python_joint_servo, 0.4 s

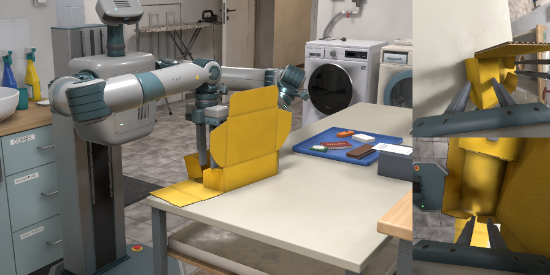R joints 100 36 -86 111 98 -95 -6, 558 -152 80, 4 0 -100, 99 -16 4, 35. L joints 83 42 -73 101 -67 72 -131, 589 77 76, -9 -64 -76, -11 -75 65, 62. Torso joints 518. Base. Camera 1411 -1331 570, -57 78 -28, 81 59 0
right.servo_j([1.744, 0.635, -1.508, 1.936, 1.717, -1.664, -0.104])
right.gripper.move(0.035)
left.servo_j([1.450, 0.732, -1.277, 1.765, -1.168, 1.253, -2.292])
left.gripper.move(0.062)
torso.move(0.518)
base.move(0.000, 0.000, 0.000)

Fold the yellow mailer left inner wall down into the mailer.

right.servo_j([1.726, 0.635, -1.516, 1.924, 1.735, -1.662, -0.113])
right.gripper.move(0.032)
left.servo_j([1.455, 0.717, -1.282, 1.756, -1.173, 1.262, -2.291])
torso.move(0.517)
